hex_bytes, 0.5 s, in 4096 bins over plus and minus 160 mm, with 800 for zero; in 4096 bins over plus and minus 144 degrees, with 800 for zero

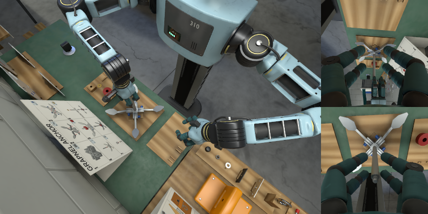R -126 636 304, 0 100 1, -74 0 68, 21, tips 19 -19 131, 19 18 131, -19 19 131, -19 -19 131. L 112 604 156, -38 89 27, -58 0 -81, 30, tips 18 23 131, 19 -23 131, -19 -24 131, -19 23 131. Base. Camera 843, 3 92 38, 100 -3 0

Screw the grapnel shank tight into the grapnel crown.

78672F8007FF80248FCF9800800800800800800800800800800800800800800800800800800BBF800800800800800800800800800800800800800800800
